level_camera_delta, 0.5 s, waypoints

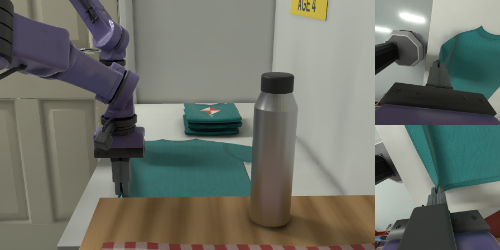R -135 376 782, -1 100 0, 100 1 1, 4. L -198 315 1094, 0 100 0, 100 0 2, 4. Base. Camera 425, 0 30 95, 100 0 0

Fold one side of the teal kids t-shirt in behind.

R515492500500501503496 L550474501500500503496
